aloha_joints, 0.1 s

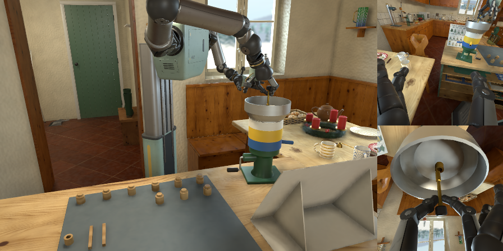R joints 123 56 -123 122 -41 13 3, 515 -132 384, 22 53 -82, -93 38 -1, 2, tips 0 -11 144, 23 100 130, 0 9 146, -23 94 136. L joints 48 116 -122 119 40 43 150, 294 421 292, 75 -61 -27, -63 -78 1, 126, tips 0 74 145, 23 -103 129, 0 -73 147, -23 -102 129. Torso joints 924. Base. Camera 726 -1248 607, -44 84 -31, 89 46 -2
[0.830, 2.026, -2.133, 2.078, 0.691, 0.747, 2.613, 1.00, 0.000, 0.074, 0.145, 0.023, -0.103, 0.129, 0.000, -0.073, 0.147, -0.023, -0.102, 0.129, 2.153, 0.979, -2.148, 2.129, -0.712, 0.229, 0.045, 0.01, 0.000, -0.011, 0.144, 0.023, 0.100, 0.130, 0.000, 0.009, 0.146, -0.023, 0.094, 0.136, 0.924, 0.000, 0.000, 0.000]

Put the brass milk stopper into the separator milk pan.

[0.830, 2.025, -2.133, 2.078, 0.691, 0.747, 2.613, 1.00, 0.000, 0.074, 0.145, 0.023, -0.102, 0.130, 0.000, -0.073, 0.147, -0.023, -0.102, 0.130, 2.138, 1.032, -2.150, 2.143, -0.675, 0.226, 0.011, 0.00, 0.000, 0.000, 0.139, 0.023, 0.101, 0.129, 0.000, -0.008, 0.138, -0.023, 0.095, 0.136, 0.924, 0.000, 0.000, 0.000]
